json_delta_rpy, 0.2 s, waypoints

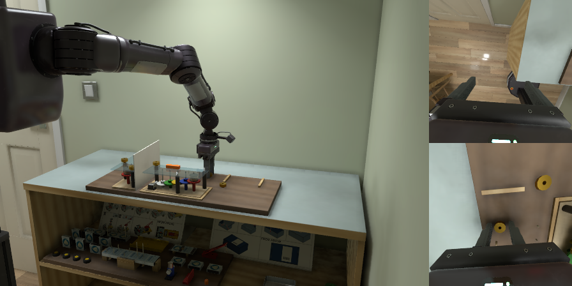R 588 -364 33, -1 0 -100, -100 0 1, 36. L 481 421 290, 0 0 -100, 0 -100 0, 110. Base. Camera -648 -799 497, 92 31 -25, 32 -95 0

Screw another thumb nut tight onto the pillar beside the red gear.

{"right": {"position": {"x": -0.1, "y": -0.2, "z": 0.4}, "rotation": {"roll": 0.1, "pitch": -0.4, "yaw": 0.0}, "grip": 0.00}, "left": {"position": {"x": -0.4, "y": -0.1, "z": 0.2}}}
